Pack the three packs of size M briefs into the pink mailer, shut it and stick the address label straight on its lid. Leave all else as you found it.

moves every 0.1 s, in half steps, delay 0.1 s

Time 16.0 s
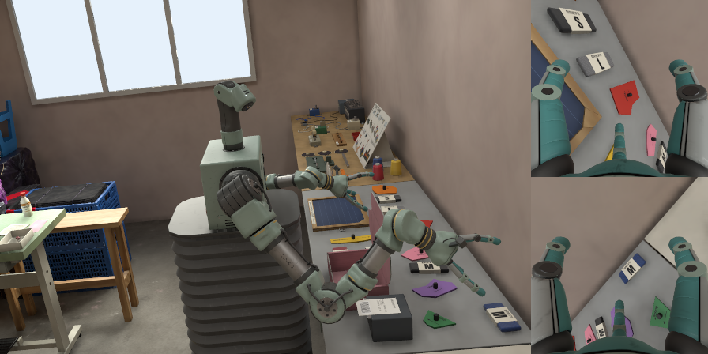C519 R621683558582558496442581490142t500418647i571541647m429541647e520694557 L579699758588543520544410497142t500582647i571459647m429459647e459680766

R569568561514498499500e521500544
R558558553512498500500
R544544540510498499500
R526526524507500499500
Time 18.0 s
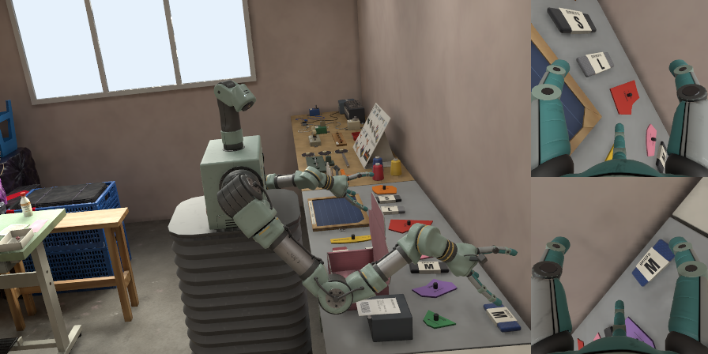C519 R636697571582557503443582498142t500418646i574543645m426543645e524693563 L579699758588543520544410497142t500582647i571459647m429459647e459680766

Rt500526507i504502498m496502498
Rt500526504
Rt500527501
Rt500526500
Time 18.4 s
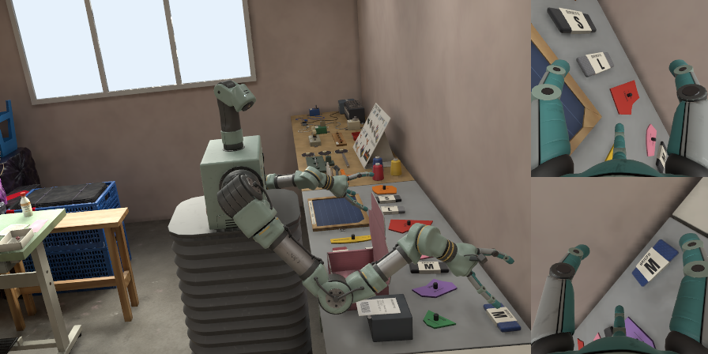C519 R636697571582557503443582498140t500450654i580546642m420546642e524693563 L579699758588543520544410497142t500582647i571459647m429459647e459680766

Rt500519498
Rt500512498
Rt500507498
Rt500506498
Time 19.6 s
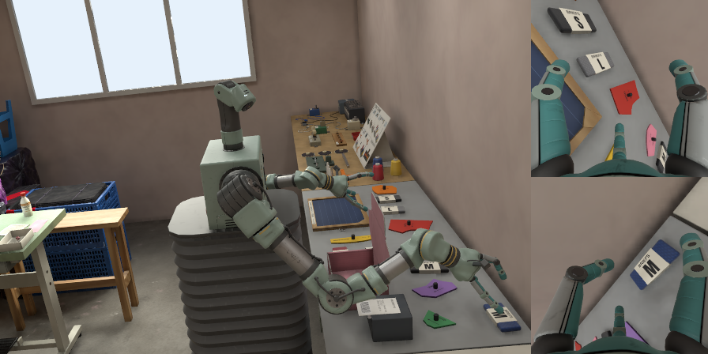C519 R639704570582558502442582498119t500483648i580546642m420546642e525692560 L579699758588543520544410497142t500582647i571459647m429459647e459680766

R531570494e517482491
R523556497t500501499e517482494
R517546498t500501499e516482493
R510528499t500501499e512486495
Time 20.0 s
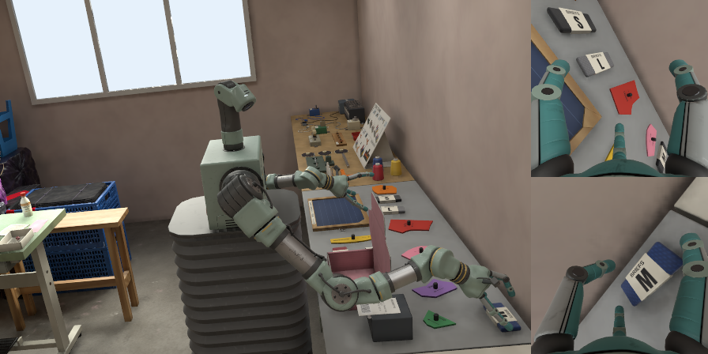C519 R646717570582558502443582498117t500485647i580546642m420546642e528689558 L579699758588543520544410497142t500582647i571459647m429459647e459680766

Rt500501499e508492498
Rt500502499
Rt500502499
Rt500501499
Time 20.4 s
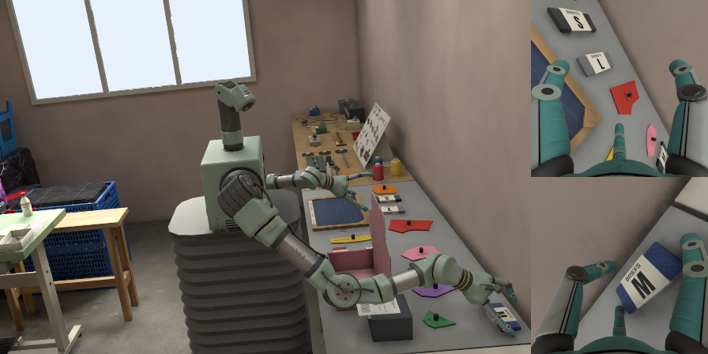C519 R646719570582557502443582498116t500487645i580546642m420546642e528688558 L579699758588543520544410497142t500582647i571459647m429459647e459680766

Ri495497503m505497503
Ri496498502m504498502
Ri494497503m506497503
Ri496498502m504498502
Ri496498502m504498502
Ri496498502m504498502
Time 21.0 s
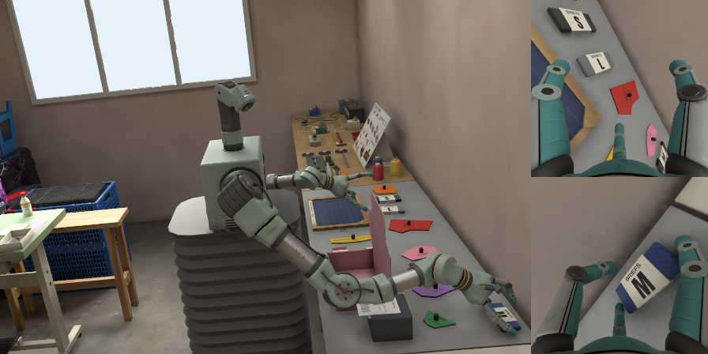C519 R646719570582557502443582498105t500487645i574542645m426542645e528688558 L579699758588543520544410497142t500582647i571459647m429459647e459680766

hold
Rt500499501
hold
Rt500498501i499499500m501499500
hold
Ri499499500m501499500
Ri498499500m502499500
hold
R497492498i497499501m503499501
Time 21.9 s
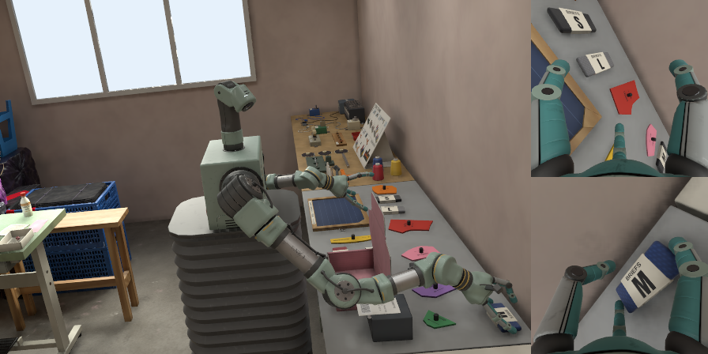C519 R646719570582557502443582498101t500485646i570540646m430540646e528688558 L579699758588543520544410497142t500582647i571459647m429459647e459680766

R492470498i496498501m505498501
R485444498i495498502m506498502
R469422503
R449414510501498503500m504499501
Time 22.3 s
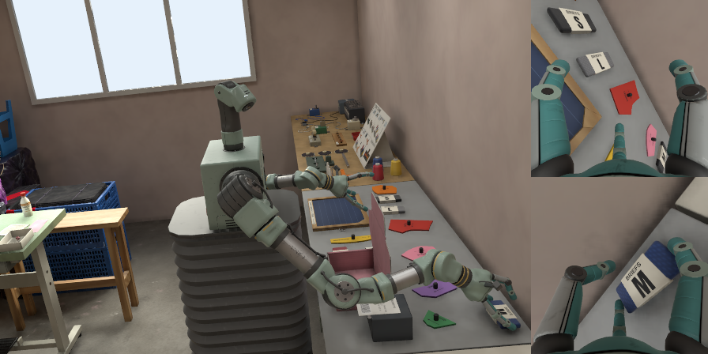C519 R645714570582557502443582498099t500485646i569539646m431539646e527688556 L579699758588543520544410497142t500582647i571459647m429459647e459680766

R426416523499494506500e475510479
R407420531499490511500e472514480
R397430541500488509500e470518483
R396436543499488506500e469518485
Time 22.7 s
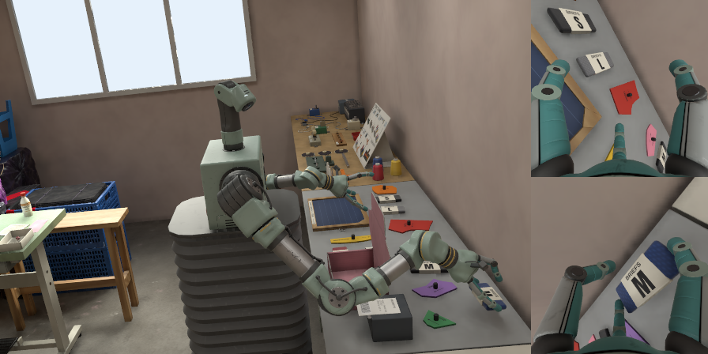C519 R632700574579560505440580496099t500485646i569539647m431539646e522691552 L579699758588543520544410497142t500582647i571459647m429459647e459680766

R409446541499490502500e475516491
R429454534e483510497
R456472521500496500500e493506501
hold
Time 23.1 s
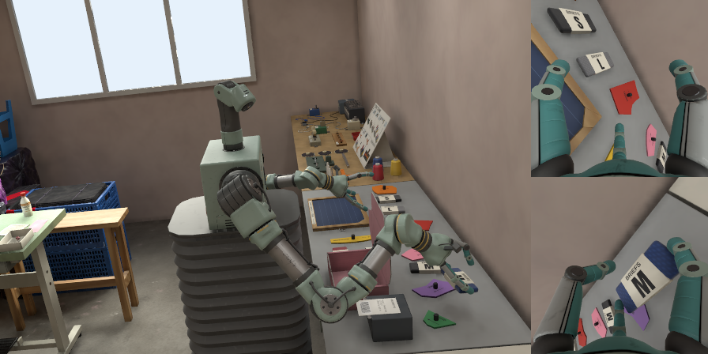C519 R617691581578561508439579492099t500485646i569539647m431539646e518693550 L579699758588543520544410497142t500582647i571459647m429459647e459680766

hold
hold
hold
B500500499
B499498491
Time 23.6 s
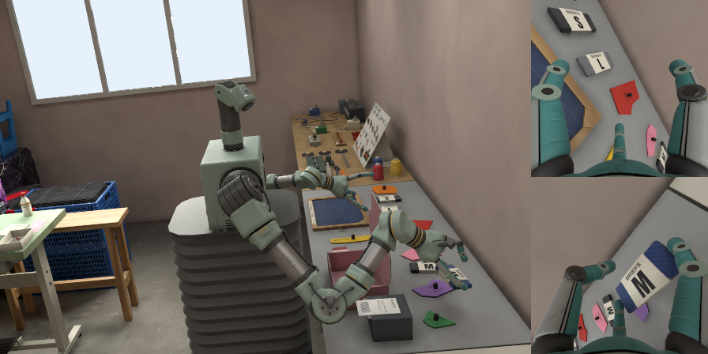C519 R616690582578562509439579492099t500485646i569539647m431539646e518693550 L579699758588543520544410497142t500582647i571459647m429459647e460680766

B497495475
B495493458
B494491445
B493489436
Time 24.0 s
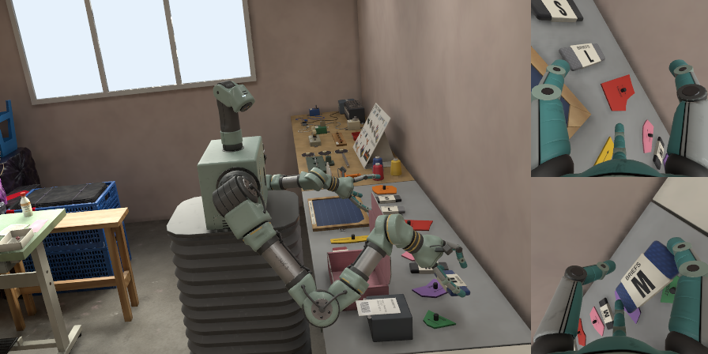C519 R609690566579562502438579497099t500485646i569539647m431539646e506693541 L587699745590543512544410493142t500582647i571459647m429459647e472680762

B493487433
B493488435
B493490443
B495492455
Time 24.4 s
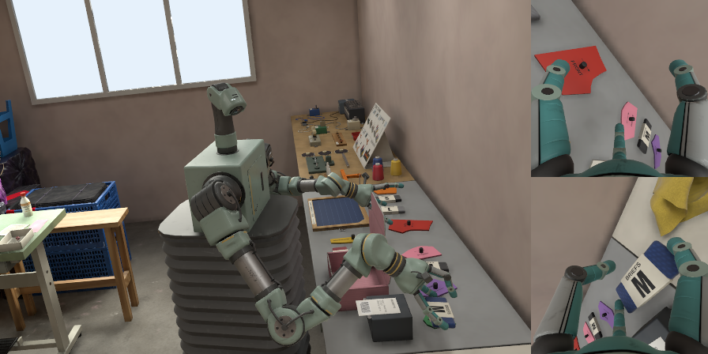C519 R588690532578562487439579509099t500485646i569539647m431539646e483693529 L602699712590543495541410485142t500582647i571459647m429459647e492680753

B497495471
hold
hold
hold
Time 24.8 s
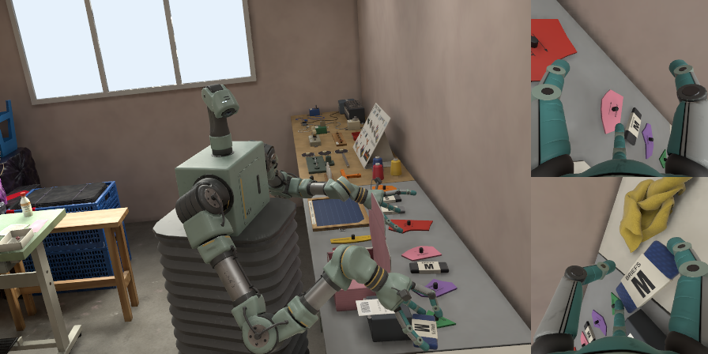C519 R579690522577562482440579514099t500485646i569539647m431539646e477693527 L605699700590543489540410482142t500582647i571459647m429459647e497680749

hold
hold
hold
hold
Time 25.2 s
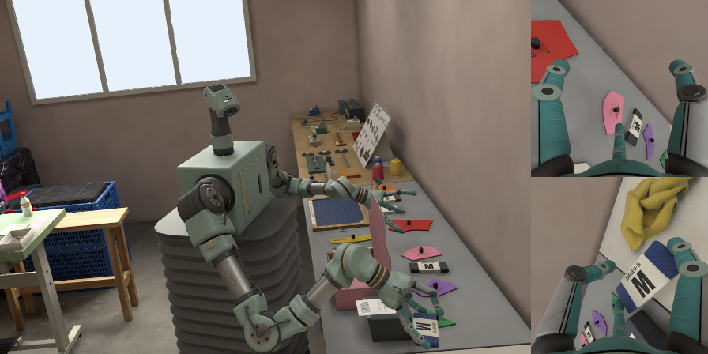C519 R580690522576562481440579514099t500485646i569539647m431539646e477693527 L606699701590543488540410482142t500582647i571459647m429459647e497680749

hold
R496496503
R489484519500498500500
R479472541501496503500
